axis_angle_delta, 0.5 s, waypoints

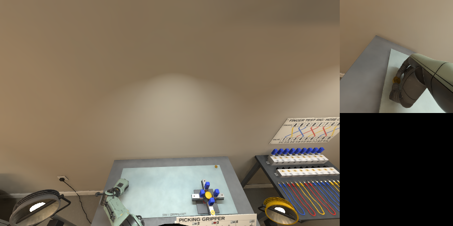R 502 412 14, 3 14 -99, 98 -18 0, 8, tips 22 36 129, 24 73 130, 8 52 82, -13 48 74. Base. Camera 118 7 1071, 80 5 -60, 7 -100 0

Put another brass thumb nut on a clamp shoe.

position: 0.1 -2.0 7.0; rotation: -0.19 0.36 -0.91 0.9; gripper: 0.0; thumb: 0.0 0.5 -0.2; index: 0.1 -0.6 -0.2; middle: 0.0 0.1 -0.6; ring: 0.0 0.2 -0.5
base: 0.0 0.0 0.0
